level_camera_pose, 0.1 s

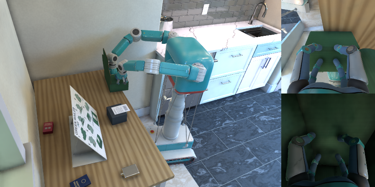R -166 1049 1488, 3 99 -17, 89 -10 -45, 74, tips 0 -50 124, 40 0 123, 0 37 123, -38 0 123. L -92 966 1384, -13 91 40, -46 30 -83, 46, tips 0 29 123, 29 0 123, 0 -30 123, -29 0 123. Base. Camera 1870, 4 62 79, 100 -7 0
R459762622503599483589490455074t500500500i500500500m500500500r500500500 L477742596487591540454530417046t500500500i500500500m500500500r500500500 B500500500

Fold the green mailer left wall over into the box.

R459764623504598483589489456074t500501500i510500501 L477742596487591539454530416046i501500500r499500500
